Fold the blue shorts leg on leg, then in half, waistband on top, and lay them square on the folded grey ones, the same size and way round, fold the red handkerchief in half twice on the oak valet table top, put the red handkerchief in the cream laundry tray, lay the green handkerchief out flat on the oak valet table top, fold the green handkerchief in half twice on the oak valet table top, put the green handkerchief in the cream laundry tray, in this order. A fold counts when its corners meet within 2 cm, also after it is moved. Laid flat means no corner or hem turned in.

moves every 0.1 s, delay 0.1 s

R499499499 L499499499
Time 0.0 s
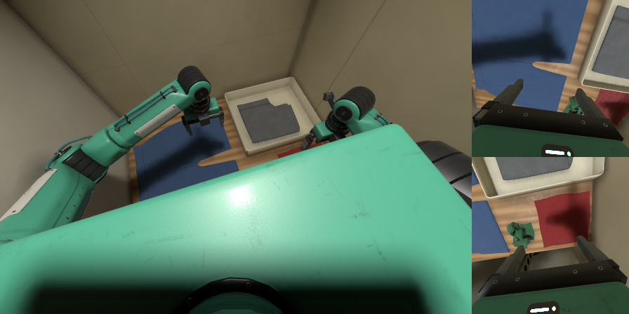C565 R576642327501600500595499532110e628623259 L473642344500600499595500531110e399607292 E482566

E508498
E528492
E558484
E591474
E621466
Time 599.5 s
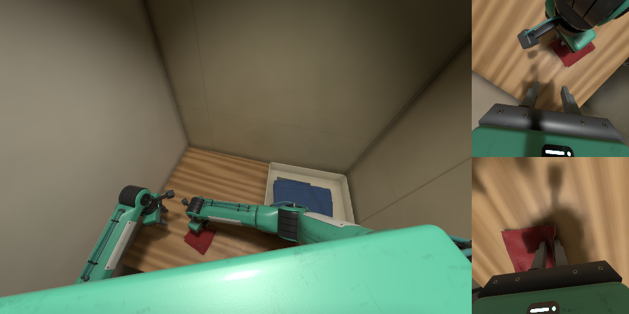C551 R459724317495600497548505588015e547639296 L427687316515599503521500402045e399645224 E491552

R501501499
hold
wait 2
R501499499502501500500
R501498499502501500496
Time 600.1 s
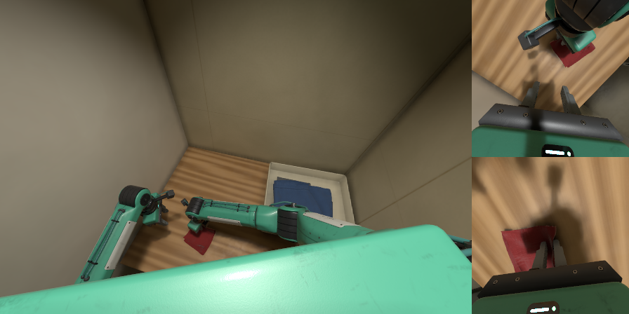C551 R460723317495600498548504588014e547639296 L427687316515599503521500402045e399645224 E491552

R502498500
R502499501501500500497
R502499501501500500497
R502499501500500500497
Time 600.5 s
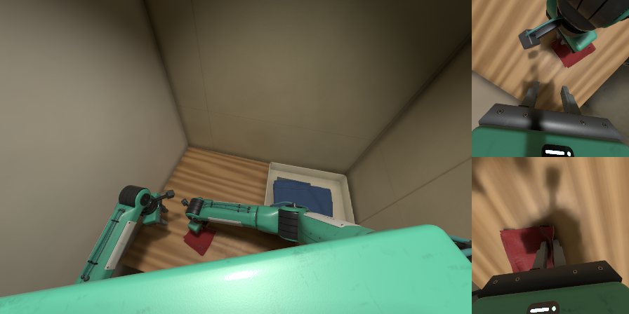C551 R460723318495600499548503587013e548639296 L427687316515599503521500402045e399645224 E491552

R502499501500500500497
R501499500500500500497
hold
R501500499500500500497
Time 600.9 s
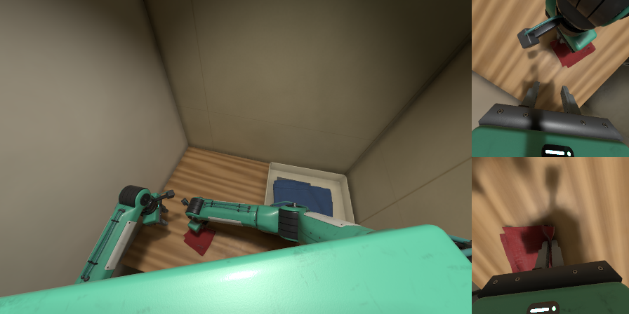C551 R460723318496600499548503587007e548639296 L427687316515599503521500402045e399645224 E491552

hold
hold
R502495499
R501488497501500499500
R500481495502500498506
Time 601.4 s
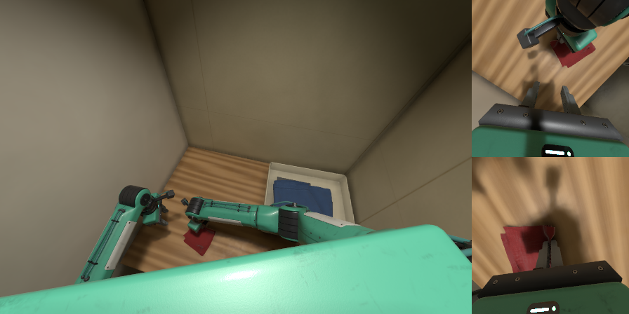C551 R460722318495600499548503587004e548639296 L427687316515599503521500402045e400645224 E491552

R498477494502500498500
R497475492
R496475490
R495475489
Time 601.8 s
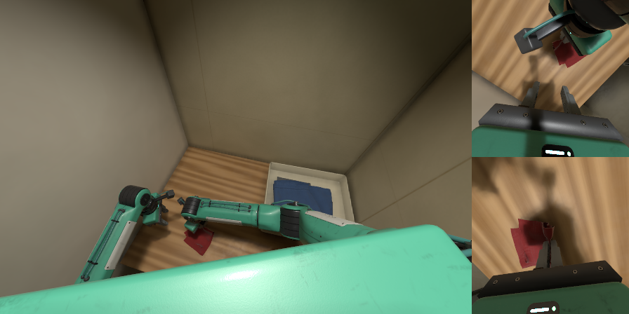C551 R459713316498600501548500587004e549638297 L427687316515599503521500402045e399645224 E491552

R494475489
R495474490
R497473493
R499472496
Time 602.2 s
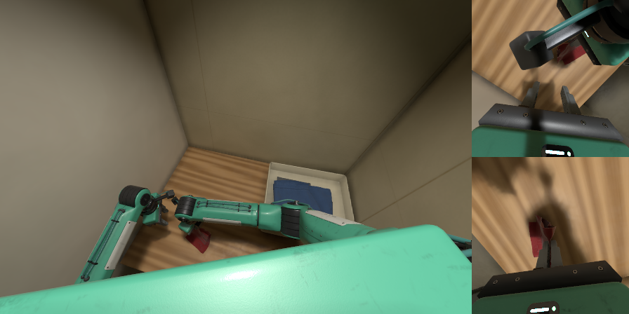C551 R457703312498600501548500587004e549638298 L427687316515599503521500402045e399645224 E491552

R501473498e501495509
R501472498e501494510
R502473498
R502475498
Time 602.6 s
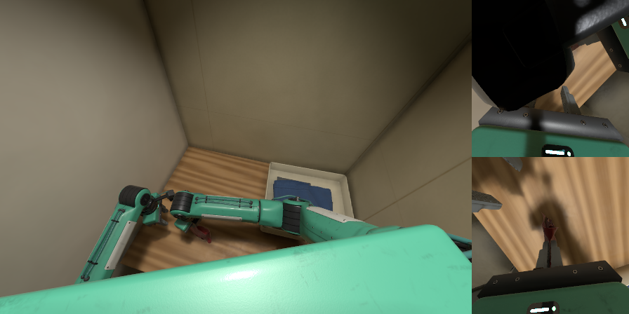C551 R456691311497600501549500587004e550636301 L427687316515599503521500402045e399645224 E491552

R502478498
R502482499
R502487499
R502493499
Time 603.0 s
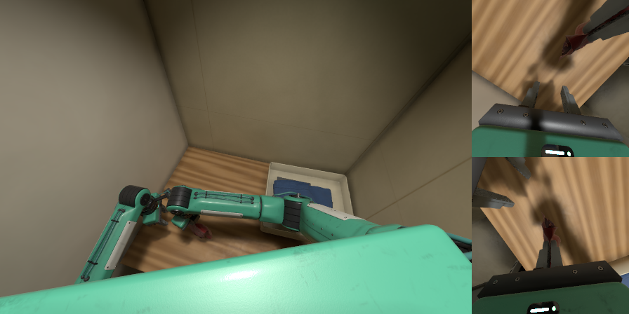C551 R457682311498600501548500587004e550635303 L427687316515599503521500402045e399645224 E491552

hold
hold
hold
hold
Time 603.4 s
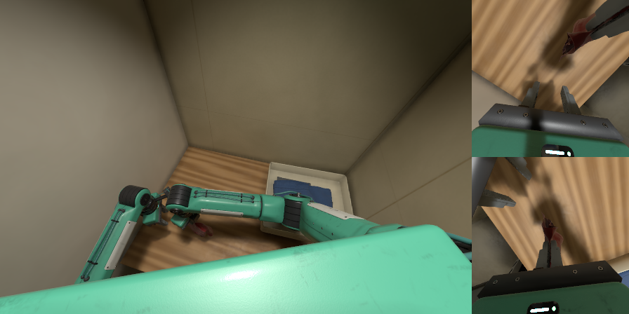C551 R457681310498600501549500587004e550635303 L427687316515599503521500402045e399645224 E491552

hold
hold
hold
hold
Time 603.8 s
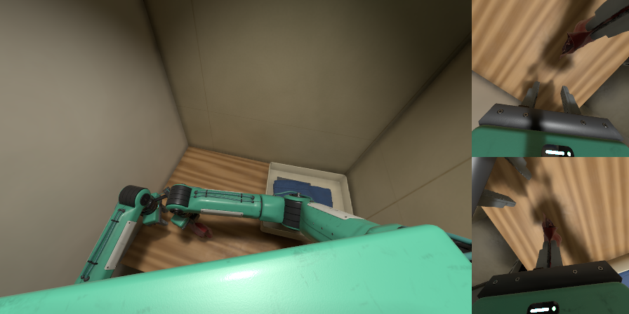C551 R457681310498600501549500587004e550635303 L427687316515599503521500402045e399645224 E491552

hold
B500500496
B500501486
B499502470
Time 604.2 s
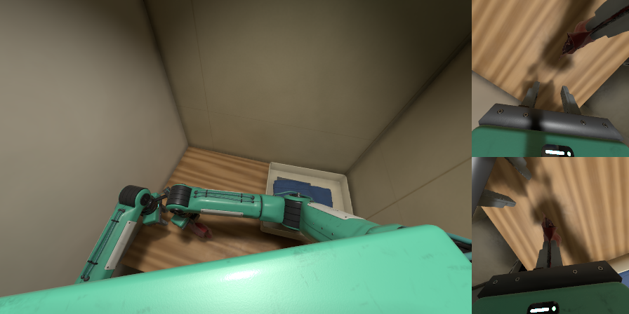C551 R457681310498600501549500587004e551635303 L427687316515599503521500402045e400645225 E491552

B498504455
B498504443
R501499499 B499505433
B499505428
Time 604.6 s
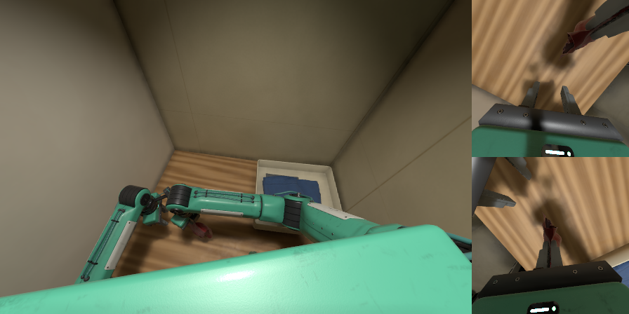C551 R457681311498600501549500587004e551635303 L428687316515599503521500402045e400645224 E491552

B498506427
B498505429
B498505436
B498504445
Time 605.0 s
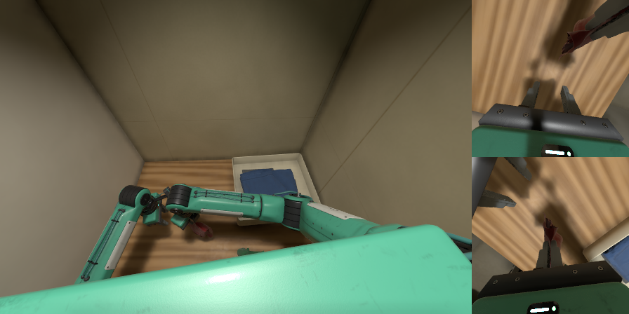C551 R457681310498600501549500587004e550635303 L427687316515599503521500402045e399645224 E491552

B499503458
B500502474
B500501488
B498503488
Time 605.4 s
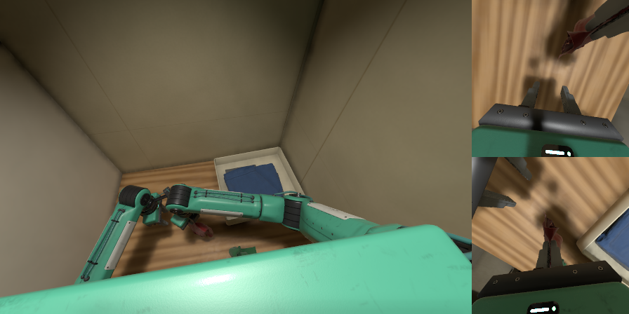C551 R457681311497600501549500587004e550635303 L427686316515599503521500402045e399645224 E491552

B497506476
B495510460
B494514446
B493517435
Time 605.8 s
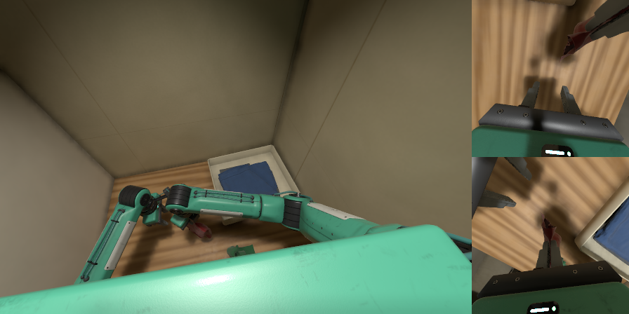C551 R457681310498600501549500587004e550635303 L427687316515599503521500402045e399645224 E491552

B493518429
B493518429
B494518431
B494516440
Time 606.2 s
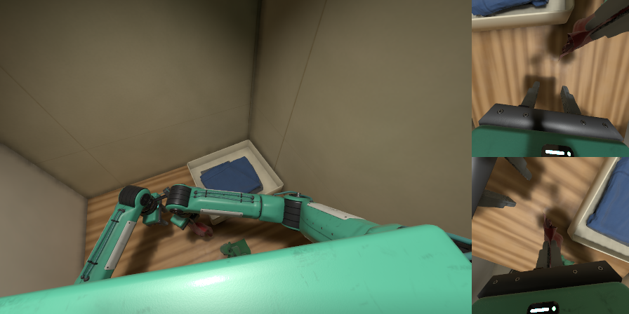C551 R457681311498600501549500587004e551635301 L427687316515599503521500402045e399645226 E491552

B495513451
B496508466
B498504483
hold
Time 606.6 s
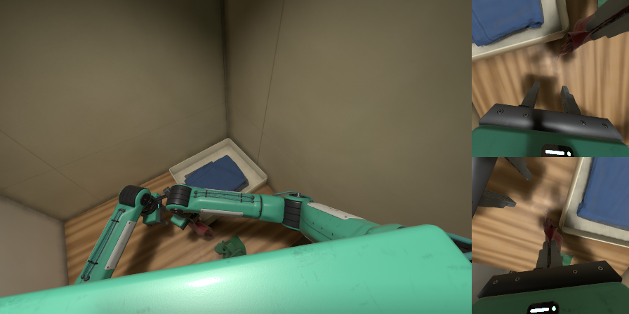C551 R457681311498600501549500587004e551635303 L428687316515599503521500402045e400645224 E491552

hold
hold
hold
hold
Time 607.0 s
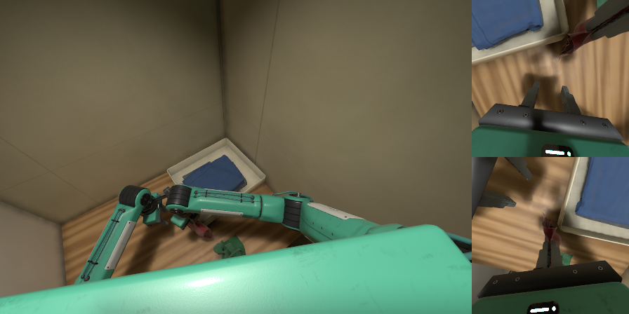C551 R457681310498600501549500587004e550635303 L427687316515599503521500402045e399645224 E491552

hold
hold
hold
hold
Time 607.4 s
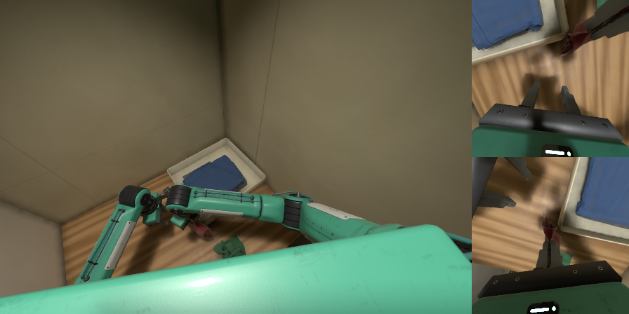C551 R457681310498600501549500587004e550635303 L427687316515599503521500402045e399645224 E491552

R503495502500502500500
R505491504499504500500
R507488507499505500500
R508487510499506500500
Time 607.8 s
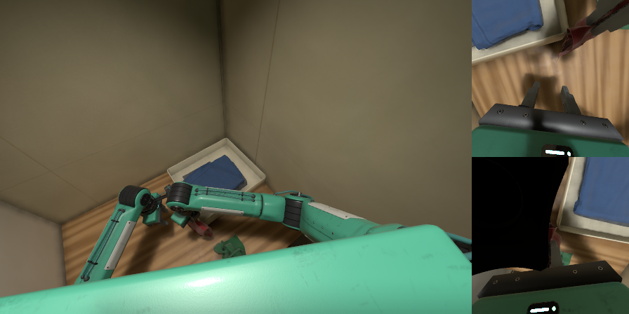C551 R458679312498600500552501586004e551634303 L427687316515599503521500402045e400645224 E491552

R508487512499508500500
R508490514499508500500
R509494518499507500500
R509498521500506500500
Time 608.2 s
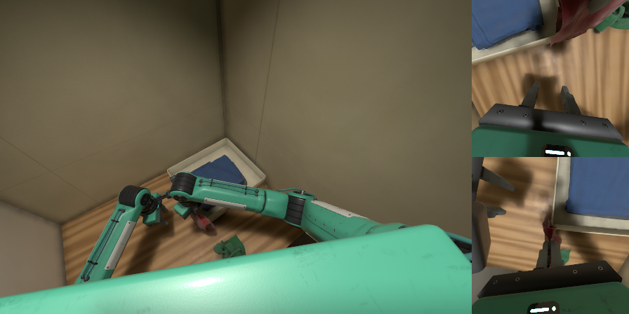C551 R461674319498600499561502579004e553633305 L427687316515599503521500402045e399645224 E491552

R508500523500506501500
R507500524500505501500
R506499525500505501500
R505499525500505501500
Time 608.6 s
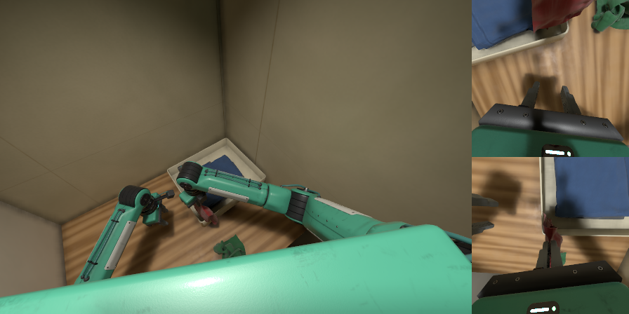C551 R464674328497600499566503575004e554632307 L427687316515599503521500402045e399645224 E491552

R505500525500505500500
R505500524500504500500
R505500524501504501500
R505500524501504501500
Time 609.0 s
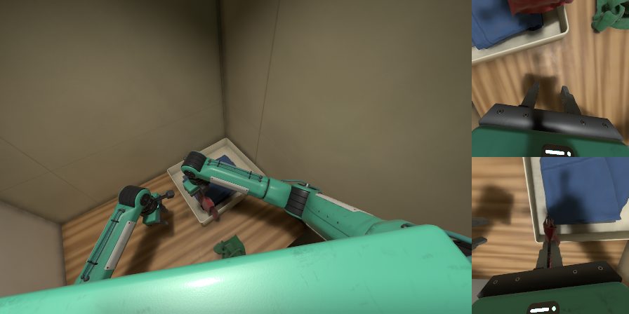C551 R465675340496600499572503569004e555630310 L427687316515599503521500402045e399645224 E491552

R505500524500505501500
R506500524500505501500
R506502524500504501500
R507503525501503500500
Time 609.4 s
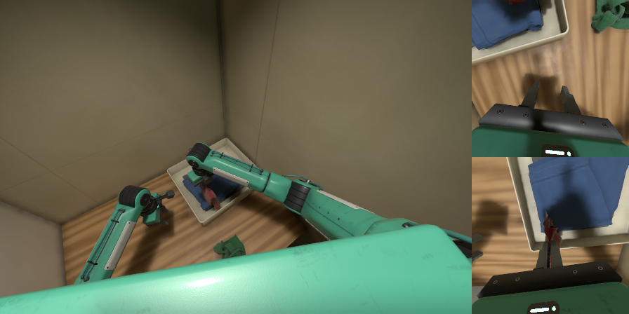C551 R467675349495600499576504565004e554628312 L427687316515599503521500402045e399645224 E491552

R507505524501503500500
R506506523500503501500
R506507523500503501500
R507508522501503501500
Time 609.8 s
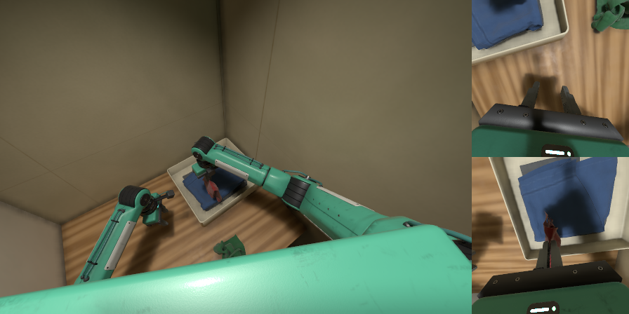C551 R469679361495600499579505561004e553625315 L427687316515599503521500402045e399645224 E491552

R507508520501503500500
R506507517500503500500
R504505513
R503503509501502501500
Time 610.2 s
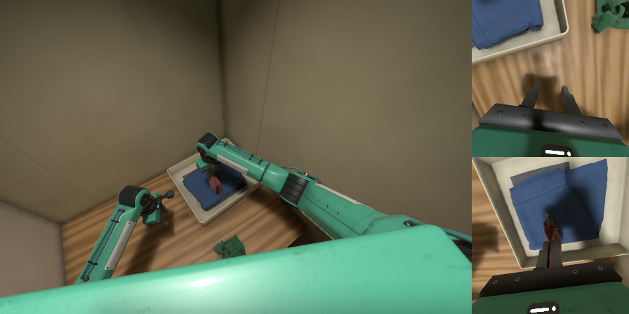C551 R471682367495600499581505559004e551624316 L427687316515599503521500402045e399645224 E491552

R502501504
hold
hold
hold
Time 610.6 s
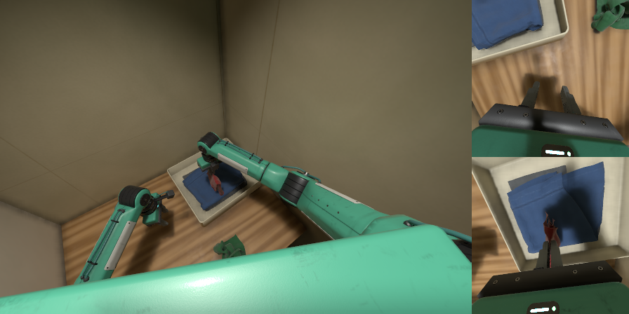C551 R472683369494600500582505558004e551623316 L427687316515599503521500402045e399645224 E491552

hold
hold
hold
hold
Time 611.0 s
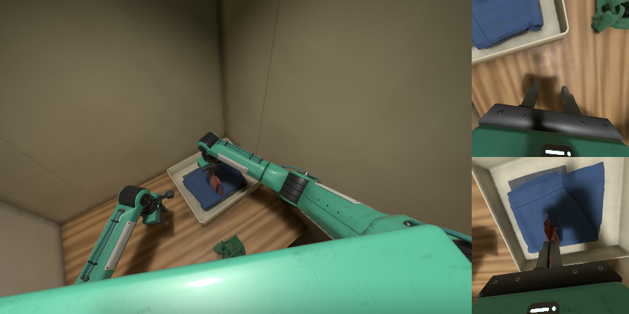C551 R472683369494600500582505558004e551623316 L427687316515599503521500402045e399645224 E491552

hold
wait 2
R501501501499500500500
R501504503499500501500
R502507504499500501500
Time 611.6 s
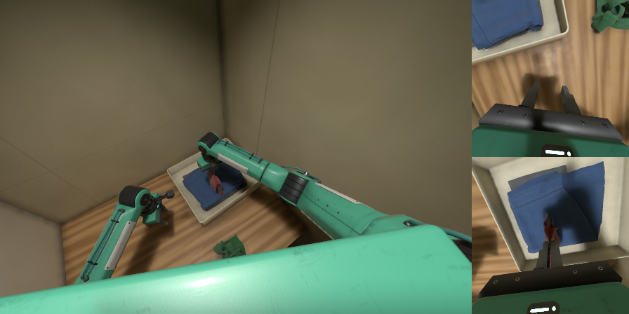C551 R472683370494600499582505558004e550623316 L427687316515599503521500402045e399645224 E491552

R503509504499500502500
R504509505499500502500
R507509506499500502500
R508507507499500501500
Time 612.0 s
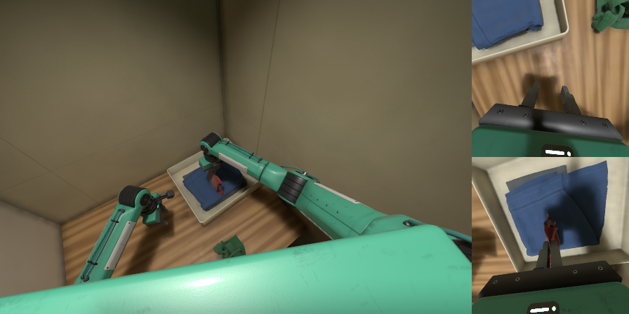C551 R472688372492600498581508558004e550623316 L427687316515599503521500402045e399645224 E491552

R509507508499500501500
R509506507499500502500
R510506507e503496504
R511506506
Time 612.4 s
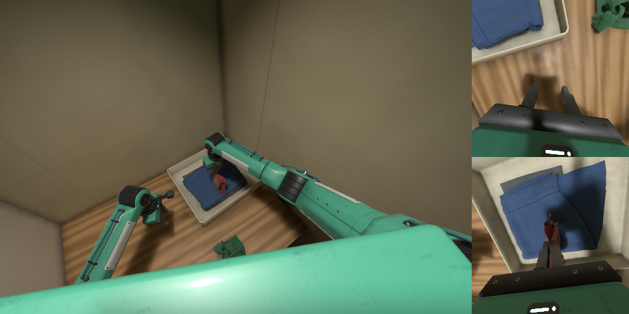C551 R475690375490599496581510558004e550622317 L427687316515599503521500402045e399645224 E491552

R510506507499500501500
R510506506
R509506507500500501500
R509507507500500501500
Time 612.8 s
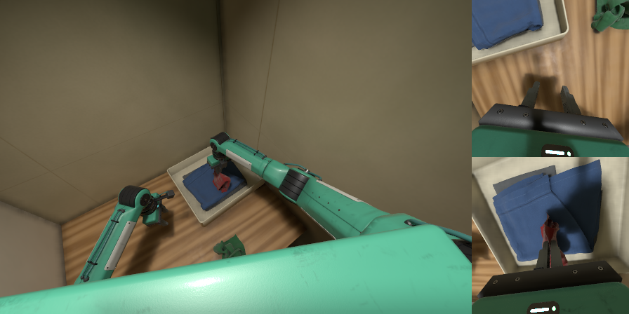C551 R479694378489599494581512557004e551621318 L427687316515599503521500402045e399645224 E491552

R510507506
R510507506500500501500
R509506506500500501500
R509506505
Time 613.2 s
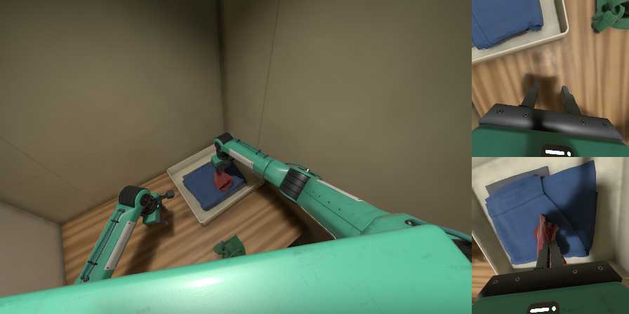C551 R483697381488599494581513558004e551621318 L427687316515599503521500402045e399645224 E491552

R507505504500500501500
R506504503
R505502502
hold
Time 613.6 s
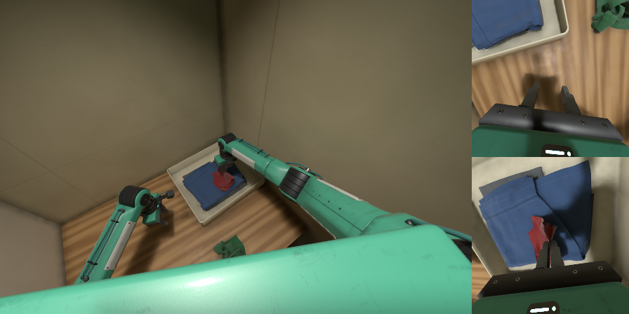C551 R485700384486599494581515557004e551621319 L427687316515599503521500402045e399645224 E491552

hold
R501499499
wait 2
R501497498
R500495496499499500500
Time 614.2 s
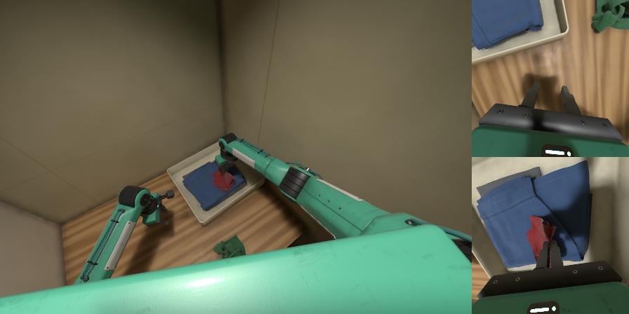C551 R486700384487599494581515557004e551620319 L427687316515599503521500402045e399645224 E491552

R500494495499498500500
R500493494
R501493493500498501500
R501493492500498501500
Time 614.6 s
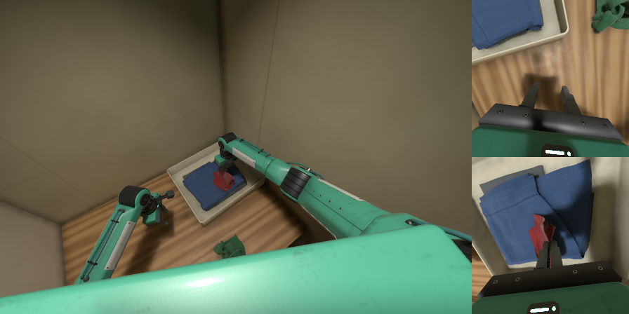C551 R485698382487599493579515559004e553621318 L427687316515599503521500402045e399645224 E491552

R501494491500497500500
R500495491500497500500
R500496491500496500500
R501496490500496500500
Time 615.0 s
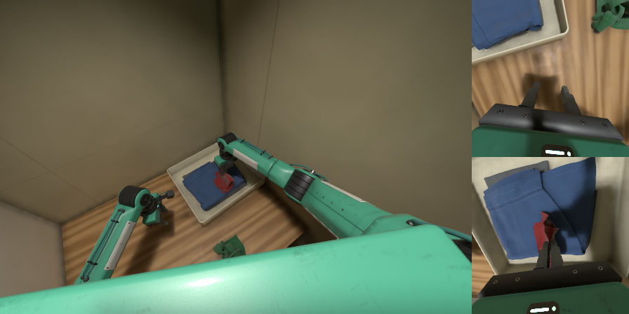C551 R485696379486599493577515562004e556623317 L427687316515599503521500402045e399645224 E491552

R502497490500496500500
R502497490500496500500
R501497491500496501500
R502498492499497500500
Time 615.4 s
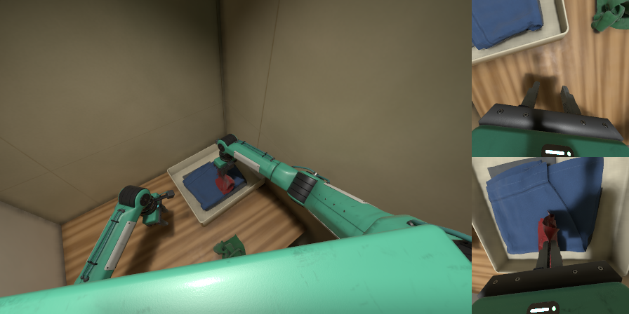C551 R486695376487599492573515566004e558624316 L427687316515599503521500402045e399645224 E491552

R502499493499498500500
R501499495
hold
R501499498
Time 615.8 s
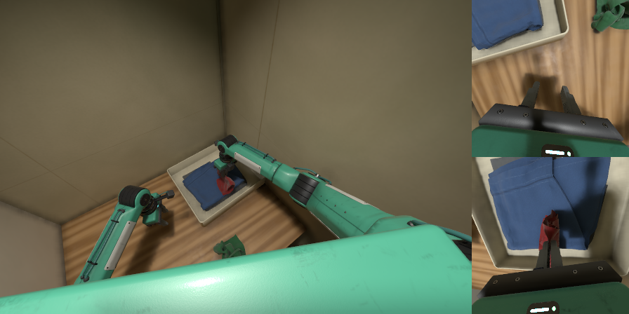C551 R486695373487599491571516569004e560625316 L427687316515599503521500402045e399645224 E491552

hold
hold
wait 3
R500499499501499500500e496502498
Re492506493
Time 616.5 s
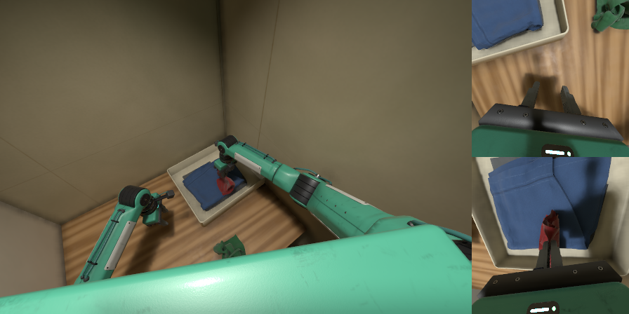C551 R486695373487599491571516569004e560625315 L427687316515599503521500402045e399645224 E491552

Re488510489
Re487509489
hold
hold
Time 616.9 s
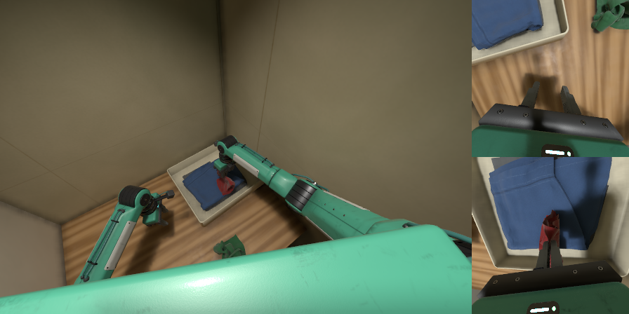C551 R486695373487599491570515569004e557629311 L427687316515599503521500402045e399645224 E491552

hold
hold
R500495499501501501500 L503499504501499499535
R499491499502501502500 L504499508501497498500
R499488498503501502500 L505499512501496497500
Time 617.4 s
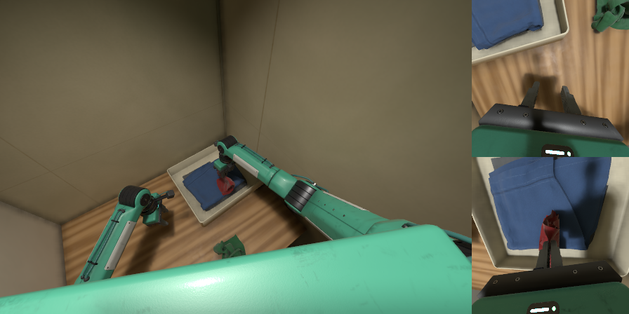C551 R486694373487599492571515569004e557629311 L428687316515599504522501402055e400646224 E491552

R498487499504501502500 L507499515502495496500
R496486499505501503500 L508499517502494495500
R495486499505502503500 L507499518502494495500
R496486499505502503500 L507499519502494496500
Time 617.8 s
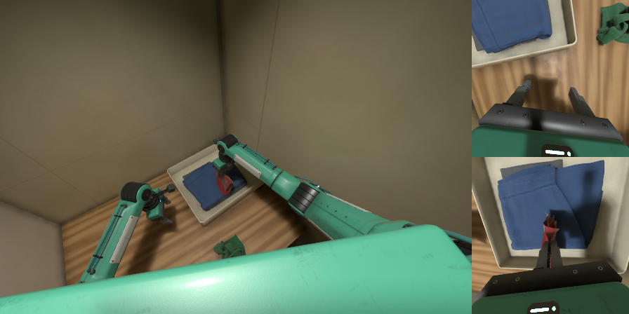C551 R484689373483599499572513569004e560631309 L430687324521597508530501405080e404647229 E491552

R496487499505502503500 L507499518502494496500
R495488500505502503500 L507499518503494495500
R494489500505501503500 L507499517503494495500
R494491500506501503500 L506499517502494496500
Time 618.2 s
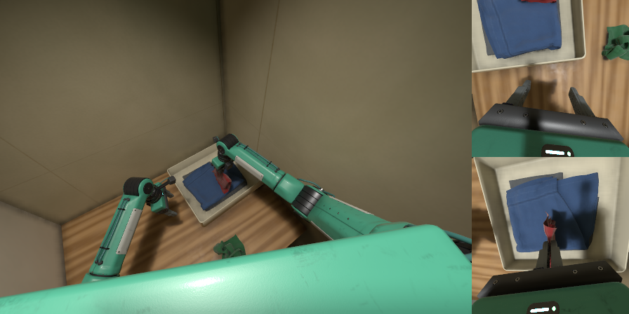C551 R482684373480598505573511567004e562632308 L432687331526596512537502407080e407648233 E491552

R494492499506501504500 L507500517502495496500e513503513
R494492499507502504500 L507501517502495496500
R493491501507502504500 L507502517502495495500
R492492501507501505500 L506502517502494495500
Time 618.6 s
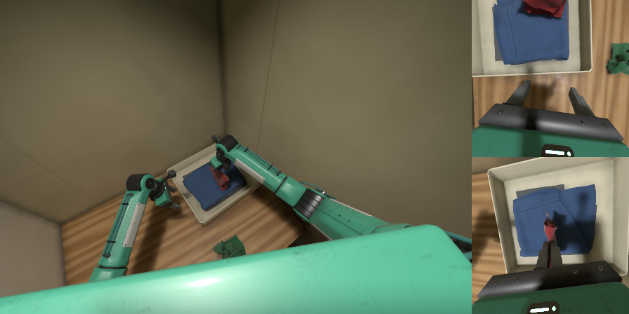C551 R479680374474595516574509567004e564634305 L435687339532593518545501411080e412649238 E491552

R492493501506501505500 L506504517502494496500
R492493501507501504500 L506505517503494496500
R492493502507501504500 L506505516503495496500
R492495501506501504500 L506504514502495496500
